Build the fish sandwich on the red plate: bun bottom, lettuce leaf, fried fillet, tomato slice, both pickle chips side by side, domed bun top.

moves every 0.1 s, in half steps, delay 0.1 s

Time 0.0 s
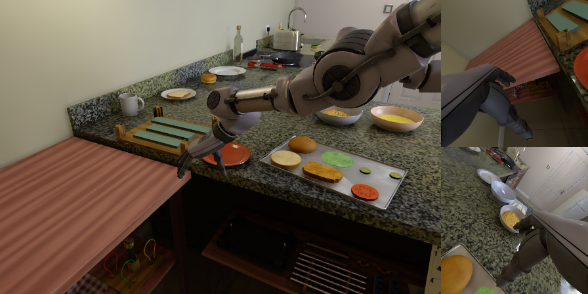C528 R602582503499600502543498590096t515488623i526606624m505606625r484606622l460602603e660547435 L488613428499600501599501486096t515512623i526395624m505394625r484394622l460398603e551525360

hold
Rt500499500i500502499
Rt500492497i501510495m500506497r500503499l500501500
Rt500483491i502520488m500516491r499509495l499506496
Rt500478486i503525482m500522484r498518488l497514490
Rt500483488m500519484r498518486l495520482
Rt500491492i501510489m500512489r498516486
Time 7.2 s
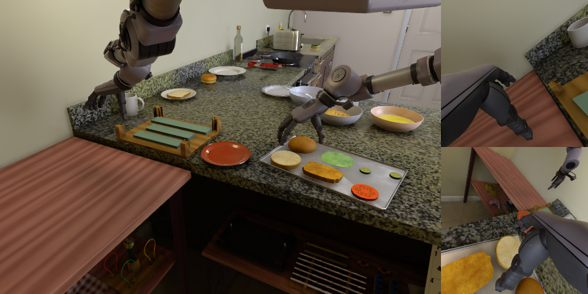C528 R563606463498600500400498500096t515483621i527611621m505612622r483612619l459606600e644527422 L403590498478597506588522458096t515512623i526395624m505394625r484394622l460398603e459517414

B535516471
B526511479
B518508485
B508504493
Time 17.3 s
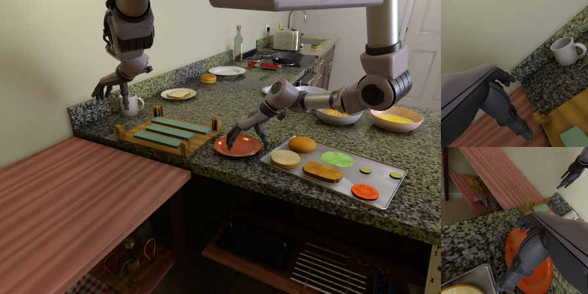C528 R530620476498600500400498502096t515483620i527611621m505611622r483611619l459607600e607547421 L400591517479597508584522451096t515512623i526395624m505394625r484394622l460398603e451517426

R601498475500492500500
R595498479500494500500
R577498484500494500500
R552498488
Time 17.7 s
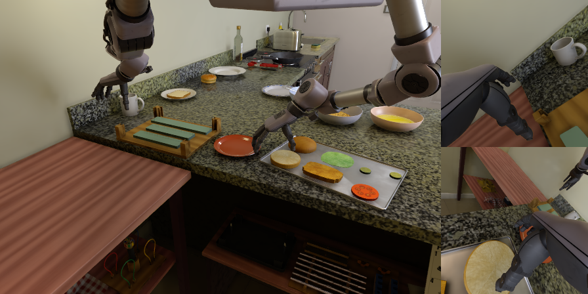C528 R551619471498600500400498497096t515483620i527611621m505611622r483611619l459607600e623538420 L400591517479597508584522451096t515512623i526395624m505394625r484394622l460398603e451517426

R528500493
hold
hold
R500500500
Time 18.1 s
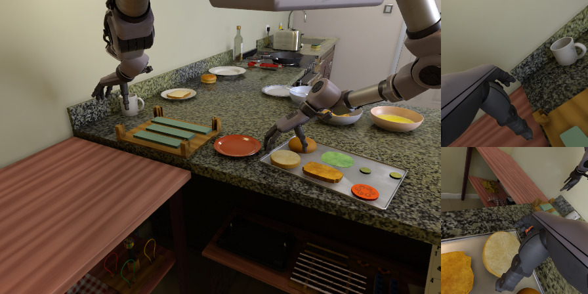C528 R556619470498600500400498496096t515483620i527611621m505611622r483611619l459607600e625536420 L400591517479597508584522451096t515512623i526395624m505394625r484394622l460398603e451517426

hold
hold
R500506500500506503500
R500514500500512508500
R500530497499514510500
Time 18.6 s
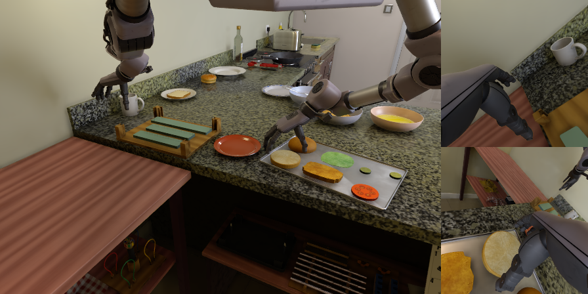C528 R556620470496600500400496500096t515483620i527611621m505611622r483611619l459607600e625536418 L400591517479597508584522451096t515512623i526395624m505394625r484394622l460398603e451517426

R501542499500510506500
R513536501
R525522499500502497500
R521510498500500492500
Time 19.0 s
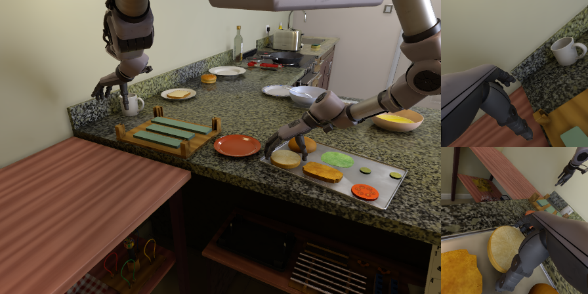C528 R559627470494600500400494505096t515483620i527611621m505611622r483611619l459607600e622538416 L400591517479597508584522451096t515512623i526395624m505394625r484394622l460398603e451517426

R507506498499500489500
hold
hold
hold
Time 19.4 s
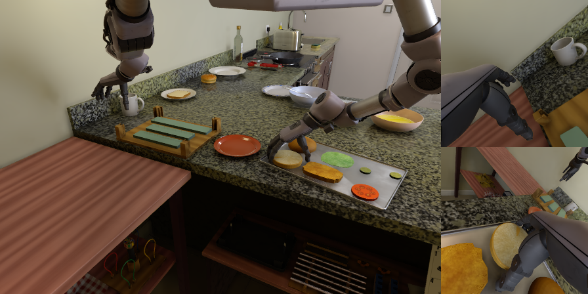C528 R560628470499600500400499505096t515483620i527611621m505611622r483611619l459607600e622538417 L400591517479597508584522451096t515512623i526395624m505394625r484394622l460398603e451517426

Rt500501501m500499501r500500501l500499501
Rt500505503i500496503m500496503r500496503l501496503
Rt500508504i499493504m500492503r501492503l501494504
Rt500510503i499490504m500490502r501490502l502492505
